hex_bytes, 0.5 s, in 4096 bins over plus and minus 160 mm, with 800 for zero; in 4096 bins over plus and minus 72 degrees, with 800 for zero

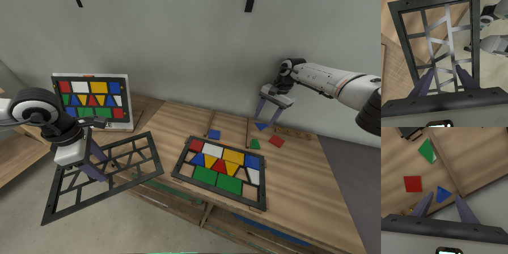R 369 440 475, 0 100 0, -52 0 85, 69. L -303 412 205, 0 100 0, 43 0 -90, 71. Base. Head 0 46. Camera 500, 0 72 70, 100 0 0

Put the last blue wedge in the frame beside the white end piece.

7F28048B58008008007698008008008008008008F3800800800800800
